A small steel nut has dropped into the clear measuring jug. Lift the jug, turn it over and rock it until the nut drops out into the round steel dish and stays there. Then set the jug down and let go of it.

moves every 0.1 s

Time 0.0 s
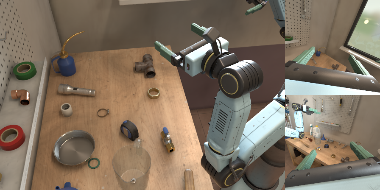C547 R590640499419506442444465575110e680697535 L520610399444506582582494557110e555679344

hold
L498503500499499500500
L496507500498498500489
L491516499498496499500
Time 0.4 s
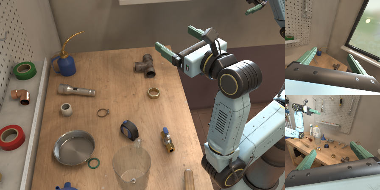C547 R590640499419506442444465575110e680697535 L519611399443508582581495558099e556680344

L486527497497493497480
L482537494497491493500
L481544491497490489476
L483549489497490487500
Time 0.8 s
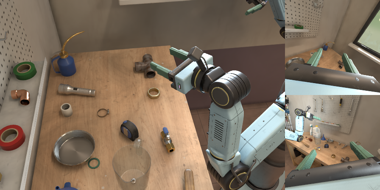C547 R590640499419506442444465575110e680697535 L511629396433519572571488569061e561689345

L486551487496489487482
L488552485495489488500
L490552485495489489492
L493551485495489490500
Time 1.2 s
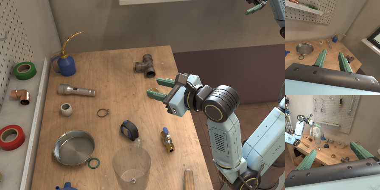C547 R590640499419506442444465575110e680697535 L506652390427536559556482581039e571699346

L495551485494489491500
L497551485493489494500
L498551485492489496500
L500551485491488498500e538521507
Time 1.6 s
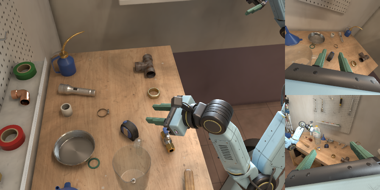C547 R590640499419506442444465575110e680697535 L505675383422548541540487591039e586708346

L501551485490488499500e541520510
L502545486491488501500
L503537488492490502500
L503528492493493502500
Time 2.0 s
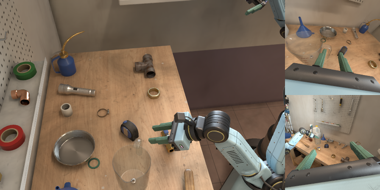C547 R590640499419506442444465575110e680697535 L506693377417551522525500597039e603715351

L502519495495495502500
L501510497498497501500
hold
L500501499500499500500
